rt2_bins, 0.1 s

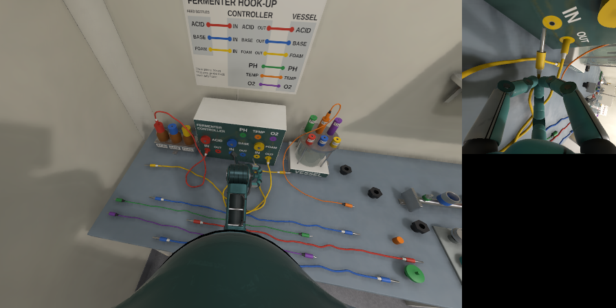R 490 -121 45, 35 -65 -68, -39 -76 52, 1, tips 0 -11 153, 6 4 152, -7 4 152. Base. Camera 106 -1 695, 61 -1 -79, -1 -100 0

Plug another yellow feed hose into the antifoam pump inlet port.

0 128 128 128 128 128 128 218 128 128 128 128 128 128 128 128 128 128 128 128
